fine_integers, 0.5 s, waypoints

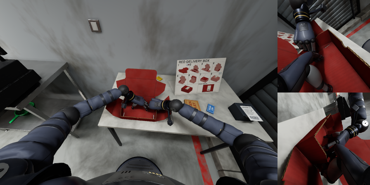R 519 -79 39, 53 2 -85, 5 100 5, 0, tips 12 34 109, 20 48 107, 7 46 60, -10 43 56, -22 42 51. L 505 22 17, 1 -2 -100, 1 100 -2, 95, tips 12 6 123, 21 -104 125, 2 -105 126, -12 -105 122, -28 -103 103. Base. Camera 120 4 648, 66 4 -75, 6 -100 0
51903,-7868,3948,764,25851,459,0,1236,3380,10854,1974,4785,10671,664,4616,6010,-983,4263,5573,-2197,4182,5111,50548,2155,1708,209,31292,-243,9545,1183,621,12303,2110,-10356,12462,208,-10493,12633,-1226,-10468,12157,-2812,-10313,10296,0,0,0

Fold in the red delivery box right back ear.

52443,-7984,2104,766,26133,469,0,2028,5672,9187,2398,3378,9284,611,4543,6248,-994,4264,5551,-2163,4188,5127,49977,3923,6479,-72,31426,181,7346,1535,-506,12430,2106,-8844,12505,355,-8915,12517,-1223,-9254,12159,-2809,-9409,10755,45,0,14
